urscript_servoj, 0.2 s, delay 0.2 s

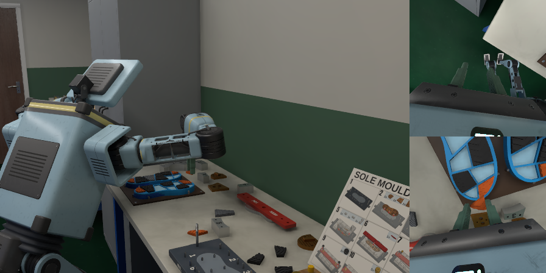R joints 140 68 -100 122 100 -93 93, 422 -322 87, 0 -1 -100, 63 77 0, 34. L joints 135 62 -85 134 108 -98 -123, 362 250 125, 0 -1 -100, -28 -96 0, 44. Torso joints 357. Base. Camera -918 -1251 584, 82 53 -21, 54 -84 -1
servoj([2.4367, 1.1943, -1.7430, 2.1371, 1.7409, -1.6242, 1.6230]) # right
rq_move(176) # right
servoj([2.3623, 1.0890, -1.4752, 2.3390, 1.8824, -1.7108, -2.1477]) # left
rq_move(154) # left
set_torso([0.357])
set_base([0.000, 0.000, 0.0000])

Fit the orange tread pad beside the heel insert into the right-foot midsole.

servoj([2.3793, 1.2637, -1.7707, 2.2229, 1.6735, -1.5695, 1.7700]) # right
rq_move(187) # right
servoj([2.3626, 1.0883, -1.4756, 2.3399, 1.8820, -1.7111, -2.1464]) # left
